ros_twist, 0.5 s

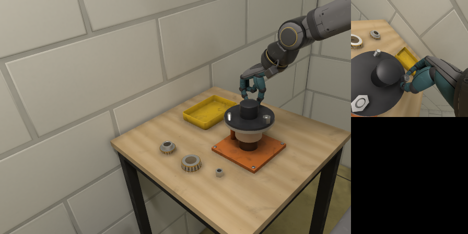R 472 -7 127, -1 0 -100, 100 -3 -1, 13, tips 13 21 104, 13 57 105, 5 36 61. Base. Camera 67 562 504, 69 -52 -51, -65 -75 -12

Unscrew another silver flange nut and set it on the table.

twist: {linear: {x: -0.001, y: 0.000, z: 0.002}, angular: {x: -0.01, y: -0.01, z: -0.72}}
gripper: {position: 0.006}
thumb: {thumb_x: 0.000, thumb_y: 0.008, thumb_z: 0.000}
index: {index_x: -0.001, index_y: -0.009, index_z: 0.000}
middle: {middle_x: 0.000, middle_y: 0.000, middle_z: 0.002}
cmd_vel: {linear: {x: 0.000, y: 0.000}, angular: {z: 0.000}}
